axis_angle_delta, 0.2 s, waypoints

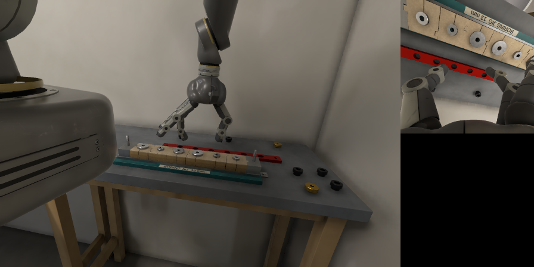R 496 -35 76, 2 6 -100, -56 83 4, 87, tips 0 -56 176, 30 124 157, 0 54 178, -30 123 159. Base. Camera 15 -262 268, 85 41 -33, 45 -89 5

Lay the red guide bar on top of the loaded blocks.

position: 3.2 -1.3 -1.0; rotation: -0.13 0.14 -0.98 13.2; gripper: 8.6; thumb: 0.0 0.1 -0.1; index: 0.0 0.0 0.0; middle: 0.0 0.0 0.0; ring: 0.0 0.3 -0.3
base: 0.0 0.0 0.0
